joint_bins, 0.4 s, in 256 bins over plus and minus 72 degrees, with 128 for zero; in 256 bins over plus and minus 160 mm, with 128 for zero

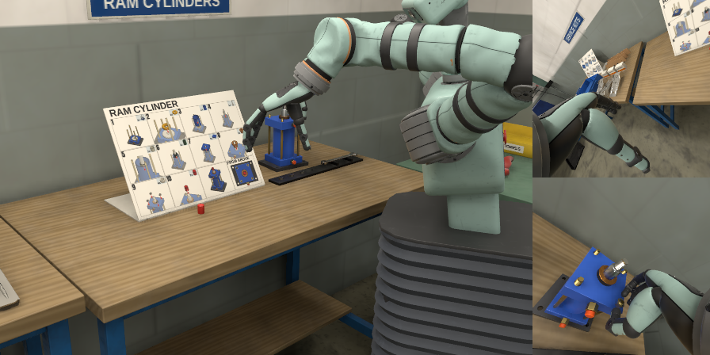R joints 124 81 -122 109 -134 86 -98, 533 -376 156, 0 0 -100, 61 -79 0, 13, tips 14 22 90, 14 59 91, 5 36 62. L joints 74 147 -50 132 129 -69 57, 328 437 308, 0 0 -100, -94 -35 0, 81, tips 13 10 103, 18 -89 104, 3 -90 105. Torso joints 203. Base. Camera 25 1327 576, 32 -89 -33, -94 -35 1

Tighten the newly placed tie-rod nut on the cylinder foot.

124 144 132 132 138 89 87 39 128 128 128 128 127 128 128 128 128 128 128 128 128 128 128 128 255 128 128 128 128 128 128 128 128 128 128 128 128 128
